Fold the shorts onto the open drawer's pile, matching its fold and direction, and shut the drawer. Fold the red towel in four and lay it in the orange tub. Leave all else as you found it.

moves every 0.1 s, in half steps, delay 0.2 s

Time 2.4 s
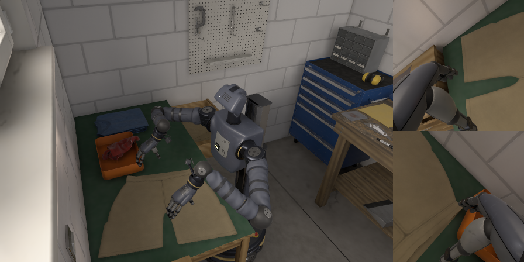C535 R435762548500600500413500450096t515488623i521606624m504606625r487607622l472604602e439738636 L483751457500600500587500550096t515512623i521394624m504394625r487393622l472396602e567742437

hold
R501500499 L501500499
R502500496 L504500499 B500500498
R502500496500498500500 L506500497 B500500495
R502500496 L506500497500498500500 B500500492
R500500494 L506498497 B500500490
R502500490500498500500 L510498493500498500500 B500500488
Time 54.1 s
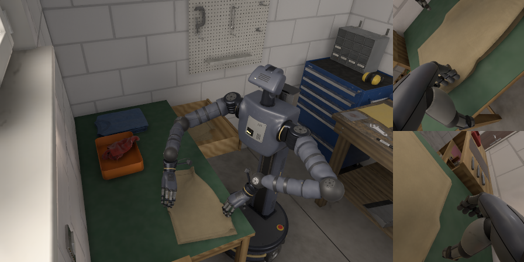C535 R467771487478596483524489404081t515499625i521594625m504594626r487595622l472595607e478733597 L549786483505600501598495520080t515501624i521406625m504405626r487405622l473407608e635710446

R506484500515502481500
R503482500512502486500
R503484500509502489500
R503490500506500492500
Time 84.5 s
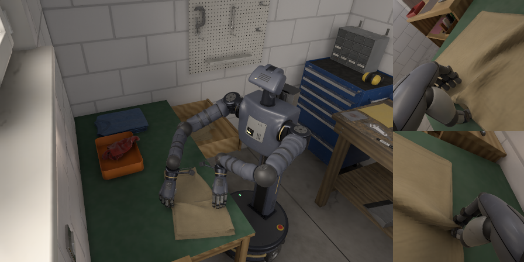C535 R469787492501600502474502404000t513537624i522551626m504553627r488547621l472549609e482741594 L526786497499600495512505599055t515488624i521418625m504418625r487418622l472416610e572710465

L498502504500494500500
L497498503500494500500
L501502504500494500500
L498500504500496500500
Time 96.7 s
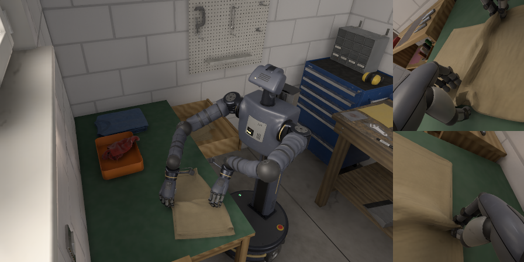C535 R469787492501600502473502404000t513537624i522551626m504552627r488547621l472549609e482740594 L525787499495600492552510585045t515483624i521423625m504422625r487422622l473420609e574701464

L497502497497500500500t499496500i500504500m500504500r500504500l500505500
L496502496496500501500t500489500i500511500m500512500r500512500l500512500
L496504493t500491500i500508500m500509500r500508500l500508500
L496504493497500503500t501491499i500503500m500501500
L496504493494500503500t502480495i499508498m500503498r500504500l500503500
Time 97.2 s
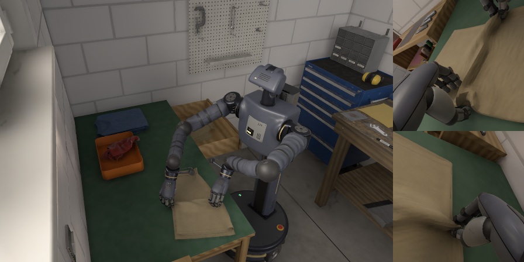C535 R469787492501600502473502404000t513537624i522551626m504552628r488547621l472549609e482740594 L525787499494599490552511585040t515482624i521427625m504426625r487426622l472425609e574702464

L496504493494500503500t503469490i499514496m500507497l500504500
L495502494494500503500t503471489i499515495m500509497
L495500494496500504500t502483493i500511497m500507499r500504500l500504500
Lt500494498i500508498r500504500l500504500
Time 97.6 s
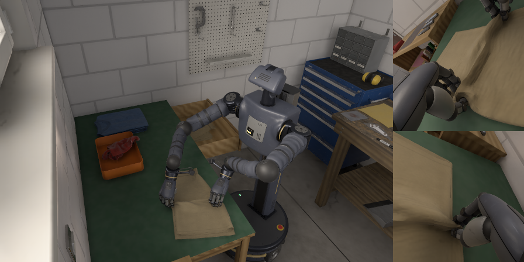C535 R469787492501600502473502404000t513537624i522551626m504552627r488547621l472549609e482740594 L524787498492599487552515584011t516462621i521437624m504433624r487434622l472432609e573702464

L499500496496500501500t500498500i500506499r500504500l500504500
Lt499502502i500504500m500501501r500504500l500504500
Lt499504503i500503500l500503500
Lt499506503i500502500r500503500
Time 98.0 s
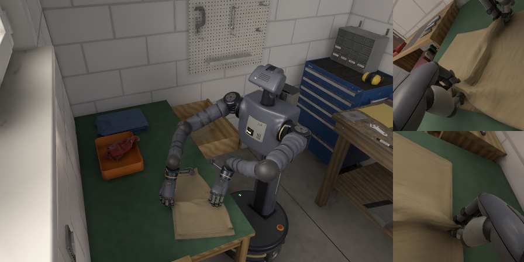C535 R469787492501600502473502404000t513537624i522551626m504552627r488547621l472549609e482740594 L524787497490598485551518584000t517454619i521440624m504438623r487438622l472436609e573702465

Lt499505502i500501500r500503500l500502500
Lt500505502i500500501l500502500
Lt500504502i500499501m500500501
Lt500504502r500501500
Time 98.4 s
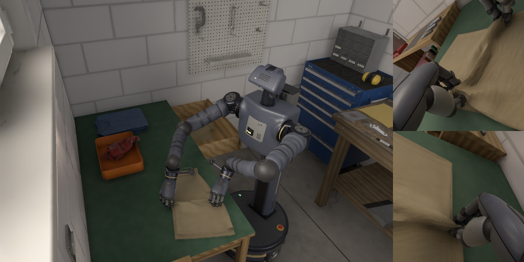C535 R469787492501600502473502404000t513537624i522551626m504552627r488547621l472549609e482740594 L524787496490598484551519584005t516461622i521441624m504439624r487442622l472440609e573702465

Lr500501500l500502500
Lt500502500m500501500r500502500
Lt500493498i500505499m500503499
L499502499t502482493i500511496m500506498
L497500497501500499500t503473487i499516493m500509496
Lt503476488i499514494m500508497r500501500l500501500
L497498497
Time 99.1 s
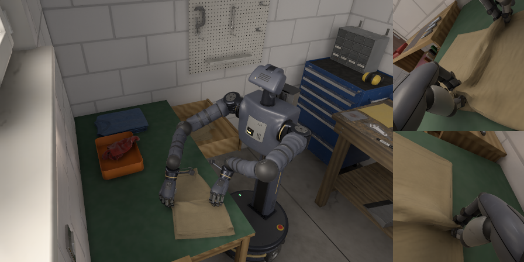C535 R469787492501600502473502404000t513537624i522551626m504552627r488547621l472549609e482740594 L524787496490598484551519584002t516459622i521443625m504441624r487445622l472443609e573702465

Li500515494
L497498497t503476488r500501500l500501500
L496498496i499516494m501508497l500501500
L496496496503500500500r500501500
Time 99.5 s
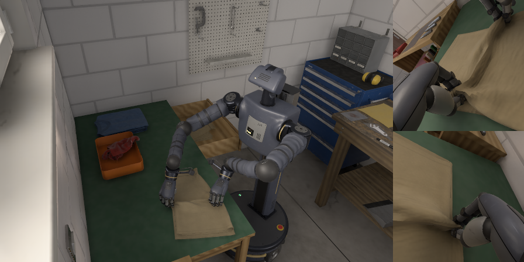C535 R469787492501600502473502404000t513537624i522551626m504552627r488547621l472549609e482740594 L523787496491598485552518584000t516458622i521443624m504442624r487446622l472444609e573702465

L494492497504500499500r500501500l500501500
L496490498506500497500t503475488m500508497r500502500l500501500
L494490497i500517494
L493490496503502497500i500517493
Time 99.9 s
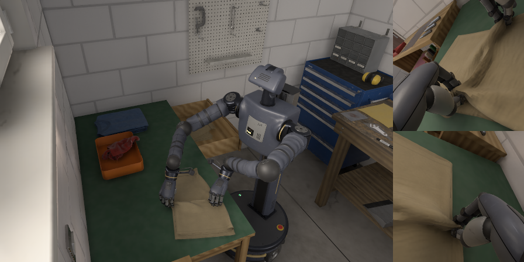C535 R469787492501600502473502404000t513537624i522551626m504552627r488547621l472549609e482740594 L522785495491599487552516584000t515458622i520443625m505443624r487447622l472445609e574701464

L492490497504504496500t504474487m500509496l500501500e507482496
L489490497506504497500i500517493r500501500l500502500
L487490495506504497500
L486490497504504496500
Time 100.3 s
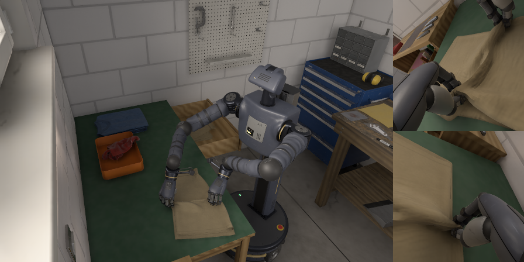C535 R469787492501600502473502404000t513537624i522551626m504552627r488547621l472549609e482740594 L521783495493599490553512584000t515458623i520443625m504443625r487448622l472446609e576699463

L486490497504504496500
L483492497506504497500
L482492498506504497500i498518492
L480492497504506496500
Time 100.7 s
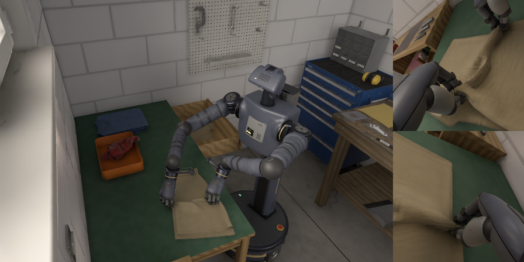C535 R469787492501600502473502404000t513537624i522551626m504552627r488547621l472549609e482740594 L518781494496600493556508582000t516458623i522443625m503443625r487449622l472447609e577696462

L479492498504506496500
L484494498
hold
hold
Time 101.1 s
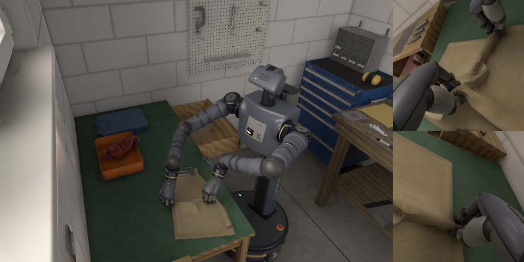C535 R469787492501600502473502404000t513537624i522551626m504552627r488547621l472549609e482740594 L514779494498600497559504581000t515457622i519443625m503444625r487449622l472447609e578695462

L499500499
hold
L496502498
L492508497503500500500
L489512497504500499500
L486512497504500496500
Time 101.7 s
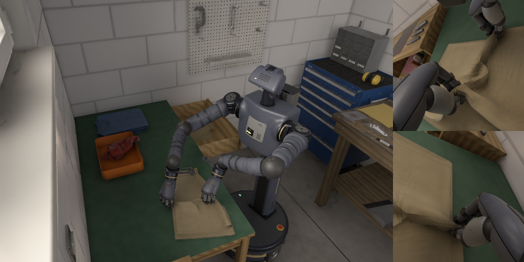C535 R469787492501600502473502404000t513537624i522551626m504552627r488547621l472549609e482740594 L514780494498600497559504580000t515457622i519443625m503444625r487449622l472447609e578695462

L487510498
L492504497501500499500
hold
L499500499
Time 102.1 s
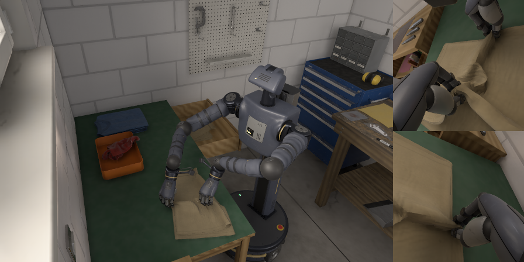C535 R469787492501600502473502404000t513537624i522551626m504552627r488547621l472549609e482740594 L511782494500600500559500580000t515457622i519443625m503444625r487449622l472447609e577697462

hold
Lt503476488i501516493m501507497r500499500l500499501
Lt502492496i501504497m501498499r500491501l499491502
Lt500515501i501487500m501485500r500479501l499481501
Lt499527502i500481500m501480500r500476501l500478500
Lt499531502i500478500m500481500r500484499l501485499
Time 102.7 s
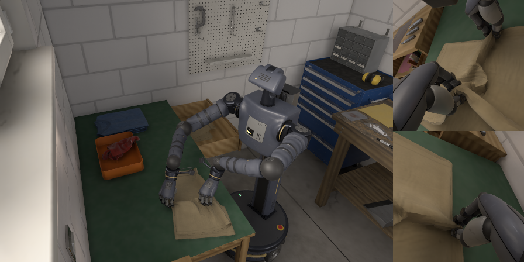C535 R469787492501600502473502404000t513537624i522551626m504552627r488547621l472549609e482740594 L511782493500600500559500581000t516457622i521443625m503443625r487447622l472445610e577697462

Lt499518501i500487500m500490500r500492499l501490499
Lt500506500i500496500r500495499l501493499
hold
hold
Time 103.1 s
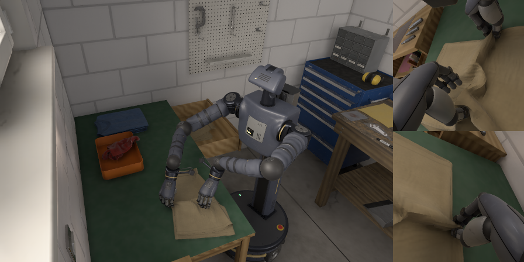C535 R469787492501600502473502404000t513537624i522551626m504552627r488547621l472549609e482740594 L511782493500600500559500581048t515485624i521421625m504422625r487425622l472424610e577697462

Lt500499500
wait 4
L500500500
L500498500
Le499494501
hold
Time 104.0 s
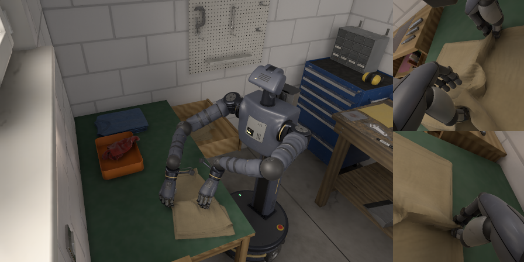C535 R469787492501600502473502404000t513537624i522551626m504552627r488547621l472549609e482740594 L511782493500600500559500581048t515485624i521422625m504421625r487421622l472419609e577697462

L499496501
L499488501500496500500
L500478500500494500500
L503470500500494500500
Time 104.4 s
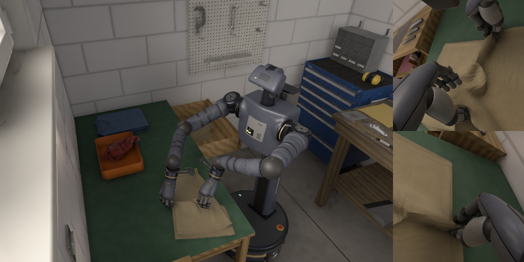C535 R469787492501600502473502404000t513537624i522551626m504552627r488547621l472549609e482740594 L511781494500600500559500581048t515485624i521422625m504421625r487421622l472419609e577696462

L504468502500494500500
L506472503500494500500e501478504
L507482504501490499500
L511492506501478499500
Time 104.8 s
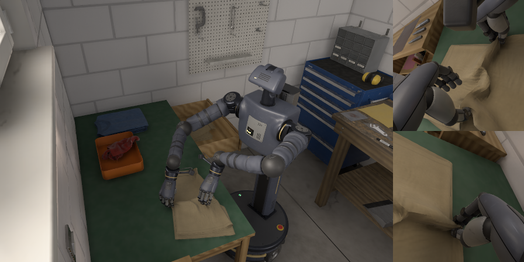C535 R469787492501600502473502404000t513537624i522551626m504552627r488547621l472549609e482740594 L512774494499600500555501583048t515485624i521422625m504421625r487421622l472419609e578693462

L514498506500468500500
L521500508499464499500
L527500511499464499500
L529502511500464500500
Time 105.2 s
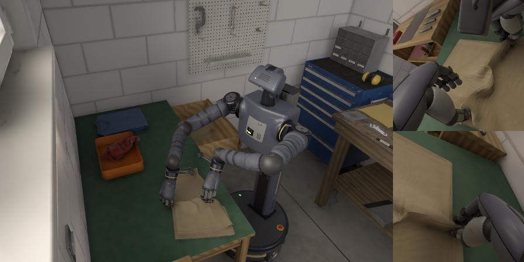C535 R469787492501600502473502404000t513537624i522551626m504552627r488547621l472549609e482740594 L515773495499600500540500592048t515485624i521422625m504421625r487421622l472419609e576692464

L531502512500464500500e487504510
L531500509500464500500e487502512
L528500509500464500500
L522500509501464499500
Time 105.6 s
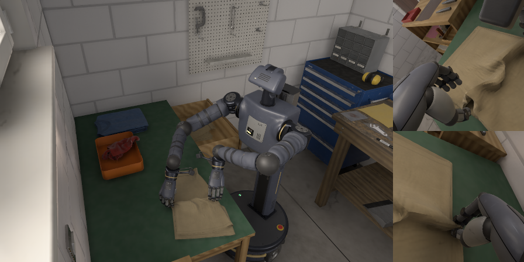C535 R469787492501600502473502404000t513537624i522551626m504552627r488547621l472549609e482740594 L522773498499600500514500599048t515485624i521422625m504421625r487421622l472419609e573694466

L515504508501468499500
L511508506499474499500
L508512503499480499500
L506516503500482500500
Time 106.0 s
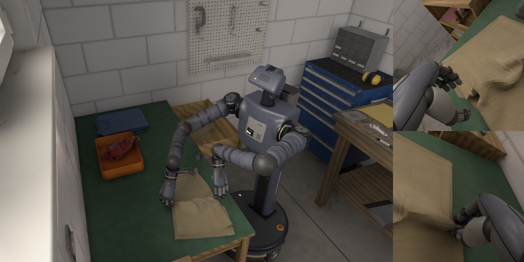C535 R469787492501600502473502404000t513537624i522551626m504552627r488547621l472549609e482740594 L526773499499600500489500599048t515485624i521422625m504421625r487421622l472419609e571696468

L503518503500484500500
L501512501
hold
hold
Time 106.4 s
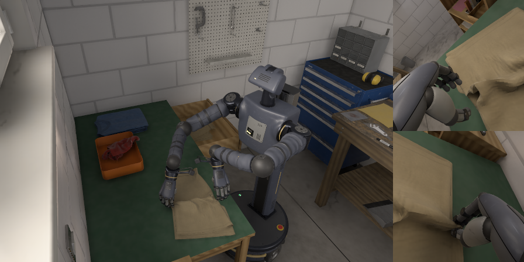C535 R469787492501600502473502404000t513537624i522551626m504552627r488547621l472549609e482740594 L527776500500600499477501597048t515485624i521422625m504421625r487421622l472419609e569699469

hold
R499504501 L501498499
R499498501 L501496499501504499500
R499490501500498500500 L503492500501508499500
R500480503499496501500 L506488500500512500500
R503472503499496501500 L507488502500514500500
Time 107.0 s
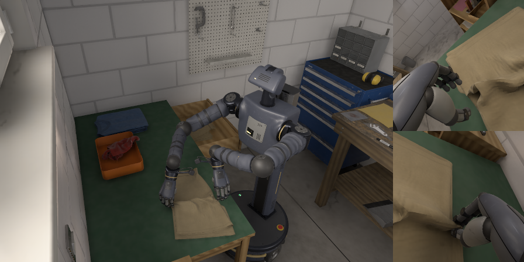C535 R469787492501600502473502404000t513537624i522551626m504552628r488547621l472549609e482740594 L528776500500600500478500597048t515485624i521422625m504421625r487421622l472419609e569699469

R504468502497496500500 L507488502500514500500
R504466499497494500500 L506490500501514501500
R504468499499494501500 L503490497501512501500
R504468499500494500500 L504492499500510500500
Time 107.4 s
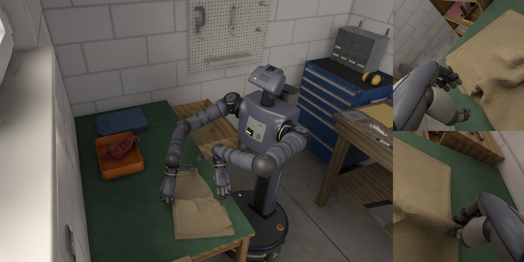C535 R469781492500600501476501403000t513537624i522551626m504552627r488547621l472549609e481738595 L529773500500600500487500599048t515485624i521422625m504421625r487421622l472419609e571697467

R507468499500492500500 L504492499500510500500
R507466499500492500500 L504492499500508500500
R508466500500492500500 L503492500500508500500e504486499
R510466499500494500500 L503494500500508500500
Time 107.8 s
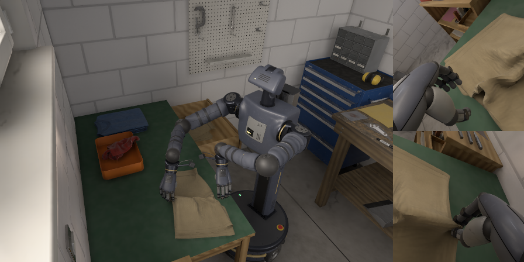C535 R470775492500600500481500402000t513537624i522551626m504552627r488547621l472549609e480736595 L530772500500600500495500600048t515485624i521422625m504421625r487421622l472419609e573695466

R510466499500494500500 L503494500500510500500
R511466498500492500500 L501496499500510500500
R511466498500492500500 L501496499500508500500
R511468498500492500500 L501498499500508500500
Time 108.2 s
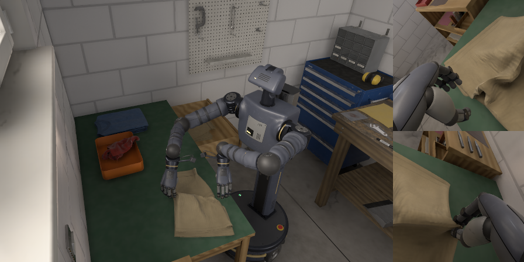C535 R472768492500600500486500401000t514537624i522551626m504552627r488547621l472549609e479733595 L530770500500600500502500600048t515485624i521422625m504421625r487421622l472419609e574693465

R510472499500494500500 L503498500500508500500
R507478499500496500500
R507486499 L500500500500502500500
L499500499500502500500
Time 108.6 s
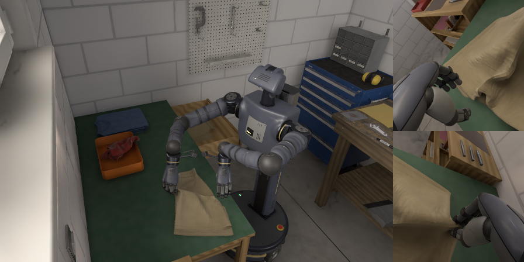C535 R474761492500600500491500400000t514537624i522551626m504552627r488547621l472549609e478730594 L530770499500600500508500600048t515485624i521422625m504421625r487421622l472419609e575692464

R500498500
hold
R500498500
hold
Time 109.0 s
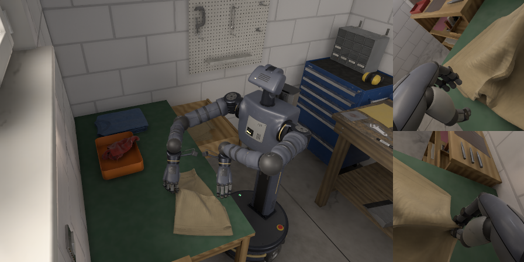C535 R475760491500600500492500400000t514537624i522551626m504552627r488547621l472549609e478729593 L530770499500600500509500600048t515485624i521422625m504421625r487421622l472419609e576692464

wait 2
R503492500500498500500
R506486500
R508476500500496500500
R511470500
R511468500500496500500
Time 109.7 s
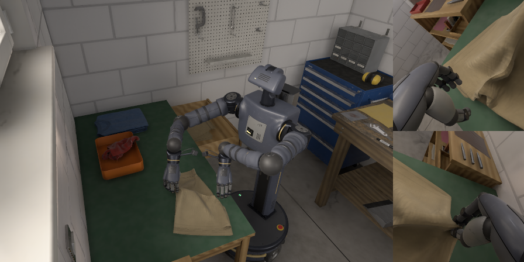C535 R475758491500600500493500400000t514537624i522551626m504552627r488547621l472549609e478729593 L530770499500600500509500600048t515485624i521422625m504421625r487421622l472419609e576692464

R511468500500496500500
R511468500499496499500
R511466500500496500500
R511468500500496500500e496478496
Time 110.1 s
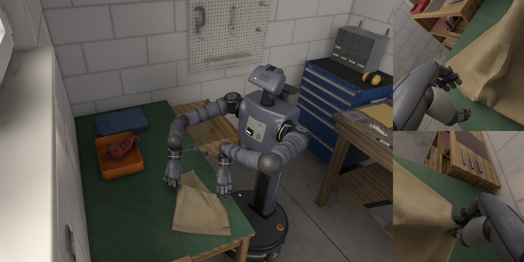C535 R478752491500600500496500400000t514537624i522551626m504552627r488547621l472549609e477726592 L530770499500600500509500600048t515485624i521422625m504421625r487421622l472419609e576692464

R511468500500496500500
R508476500
R507482502500498500500
R504488502
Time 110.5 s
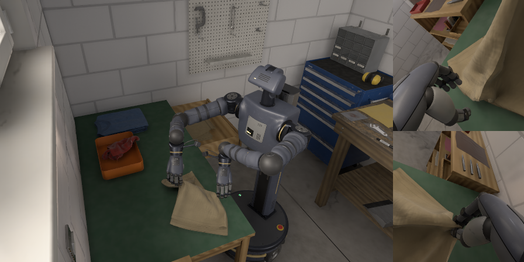C535 R480746491500600500499500400000t514537624i522551626m504552627r488547621l472549609e477722591 L530770499500600500509500600048t515485624i521422625m504421625r487421622l472419609e576692464

hold
hold
R500500500
hold
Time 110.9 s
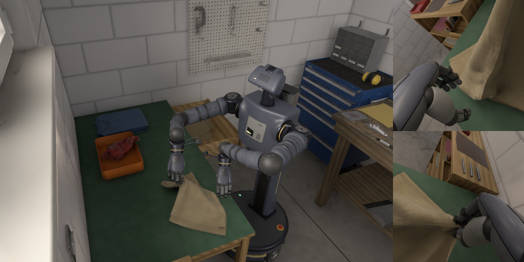C535 R481743492500600500499500400000t514537624i522551626m504552627r488547621l472549609e477721591 L530770499500600500509500600048t515485624i521422625m504421625r487421622l472419609e576692464

hold
R499494499500498500500
R496488498
R493480498500498500500
R490476498500496500500
R489472497
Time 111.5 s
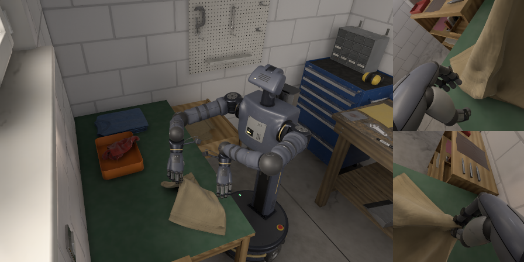C535 R480742491500600500500500400000t514537624i522551626m504552627r488547621l472549609e477721590 L530770499500600500509500600048t515485624i521422625m504421625r487421622l472419609e576692464

R489472497500496500500
R489472497500496500500
R492472497500496500500
R489470497500496500500
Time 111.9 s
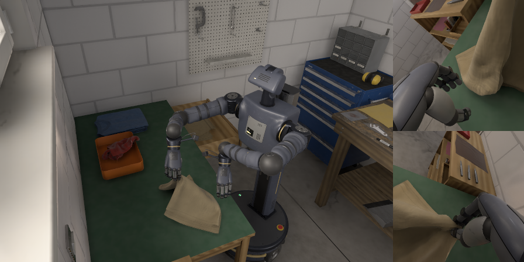C535 R478737491500600500503500400000t514537624i522551626m504552627r488547621l472549609e477718589 L530770499500600500509500600048t515485624i521422625m504421625r487421622l472419609e576692464

R489472497500496500500
R492478497
R494484500500498500500
R497490500
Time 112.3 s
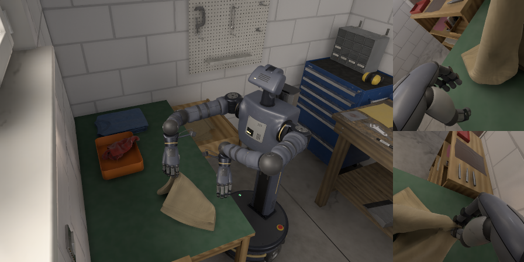C535 R476731490500600500506500400000t514537624i522551626m504552627r488547621l472549609e477714587 L530770499500600500509500600048t515485624i521422625m504421625r487421622l472419609e576692464

hold
hold
hold
hold
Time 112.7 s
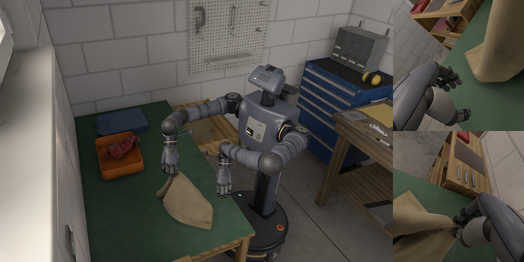C535 R475730490500600500507500400000t514537624i522551626m504552627r488547621l472549609e477713586 L530770499500600500509500600048t515485624i521422625m504421625r487421622l472419609e576692464

hold
hold
hold
hold
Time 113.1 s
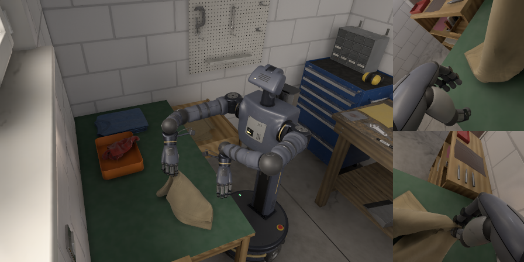C535 R475730490500600500507500400000t514537624i522551626m504552627r488547621l472549609e477713586 L530770499500600500509500600048t515485624i521422625m504421625r487421622l472419609e576692464

hold
hold
hold
hold
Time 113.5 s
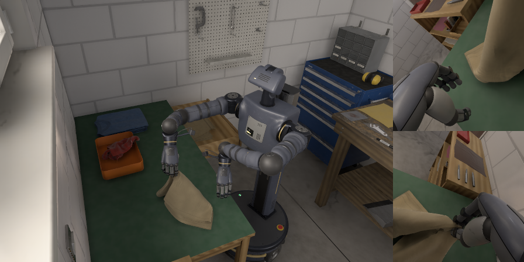C535 R475730490500600500507500400000t514537624i522551626m504552627r488547621l472549609e477713586 L530770499500600500509500600048t515485624i521422625m504421625r487421622l472419609e576692464

hold
hold
hold
hold
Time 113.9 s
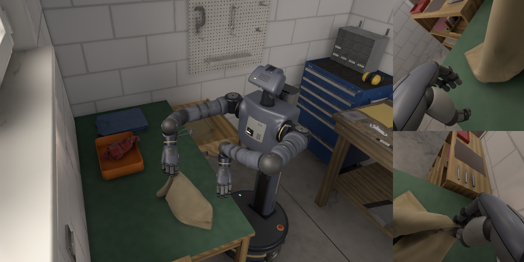C535 R475730490500600500507500400000t514537624i522551626m504552627r488547621l472549609e477713586 L530770499500600500509500600048t515485624i521422625m504421625r487421622l472419609e576692464

hold
hold
hold
hold
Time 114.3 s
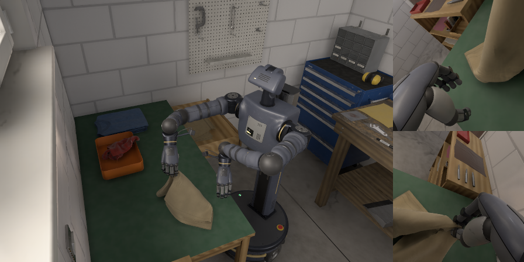C535 R475730490500600500507500400000t514537624i522551626m504552627r488547621l472549609e477713586 L530770499500600500509500600048t515485624i521422625m504421625r487421622l472419609e576692464

hold
hold
hold
hold
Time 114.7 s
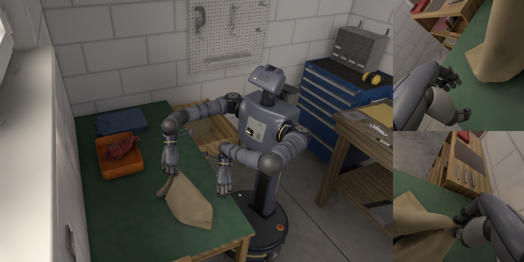C535 R475730490500600500507500400000t514537624i522551626m504552627r488547621l472549609e477713586 L530770499500600500509500600048t515485624i521422625m504421625r487421622l472419609e576692464

hold
R500494500 L501498501t500505500i500495500m500496500r500496500l500496500
R501488501 L501498501499502501500t500513500i500487500m500487500r500487500l500491499
R501478501 L501496499500504503500t500521500i500479500m500480500r500483500l500485497
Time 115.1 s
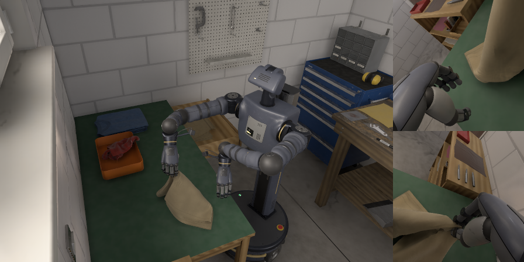C535 R475730490500600500507500400000t514537624i522551626m504552627r488547621l472549609e477713586 L530770499500600500509500600048t515485624i521422625m504421625r487421622l472419609e576692464

R501470501500502500500 L503494497500504503500t501520500i500480500m500477501r500480500l500483494
R501462501 L504492496500506503500t500516498m500484500
R500456503500502500500 L506490495501508504500i500494499r500491499l500492496
R498452504500502500500 L506488492501508504500i500497499r500495499
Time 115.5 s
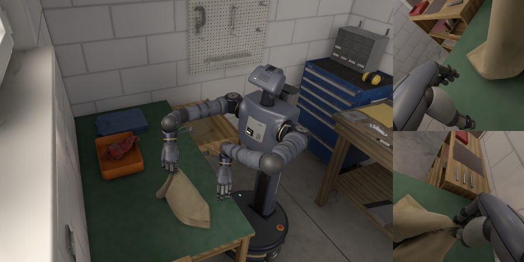C535 R475725490500600500506500400000t514537624i522551626m504552627r488547621l472549609e477711585 L531769499498600500512500599093t515507624i521399625m504399626r487400622l472401605e577691464

R501452504500502500500 L507486490501508504500
R501452504500502500500 L507486490500510506500
R500452506500504500500 L507484487501510507500
R497454508500510500500 L508482482502512511500
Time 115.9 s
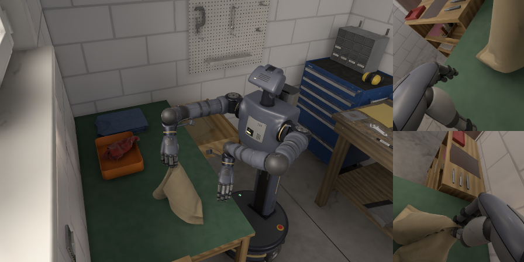C535 R475715491500600500504500400000t514537624i522551626m504552627r488547621l472549609e478706584 L532766497495600501518500598096t515512623i521395624m504394625r487394621l472396602e581690461

R497454511500516500500e500468506 L509480478505516517500
R495454513500520500500e500468508 L512478472507518519500
R495456515500522500500e500472508 L511476471507516519500
R494464517500522500500e498474510 L508478471507516519500
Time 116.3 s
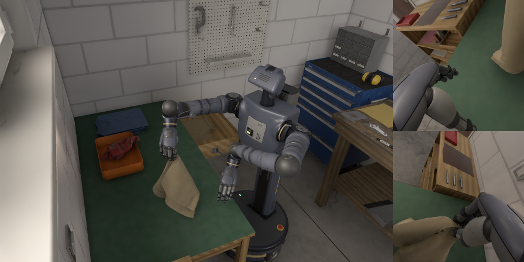C535 R474706493500600500496500400000t514537624i522551626m504552627r488547621l472549609e478700584 L533762493486599505528499596096t515512623i521394624m504394625r487393621l472396602e590688456

R492470518500520500500m501486493 L505478473506518521500
R492482521500522500500 L501480477509516521500
R492488521500524500500 L496482479511514520500
R491492522500524500500t505532485 L492482480512514519500
